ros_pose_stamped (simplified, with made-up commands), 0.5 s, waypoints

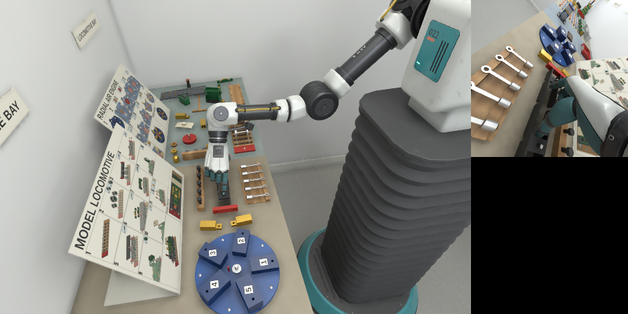R 579 -101 881, 13 -2 -99, 8 100 -1, 67, tips 13 -8 123, 21 104 125, 6 43 74, -10 40 66, -21 40 59. Base. Camera 558 527 1553, -4 -74 -67, -99 12 -8
pose: {position: {x: 0.5794, y: -0.1006, z: 0.8811}, orientation: {x: 0.042, y: 0.997, z: -0.007, w: 0.066}}
gripper: {position: 0.0665}
thumb: {thumb_x: 0.0128, thumb_y: -0.0078, thumb_z: 0.1229}
index: {index_x: 0.0214, index_y: 0.1040, index_z: 0.1248}
middle: {middle_x: 0.0061, middle_y: 0.0434, middle_z: 0.0738}
ring: {ring_x: -0.0101, ring_y: 0.0400, ring_z: 0.0658}
little: {little_x: -0.0211, little_y: 0.0395, little_z: 0.0595}
base: {forward: 0.0000, left: 0.0000, turn_left: 0.000}

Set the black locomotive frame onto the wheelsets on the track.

pose: {position: {x: 0.5768, y: -0.1088, z: 0.9425}, orientation: {x: 0.042, y: 0.997, z: -0.006, w: 0.067}}
gripper: {position: 0.0960}
thumb: {thumb_x: 0.0113, thumb_y: -0.0315, thumb_z: 0.1117}
index: {index_x: 0.0227, index_y: 0.1247, index_z: 0.1136}
middle: {middle_x: 0.0061, middle_y: 0.0437, middle_z: 0.0736}
ring: {ring_x: -0.0101, ring_y: 0.0401, ring_z: 0.0657}
little: {little_x: -0.0217, little_y: 0.0396, little_z: 0.0590}
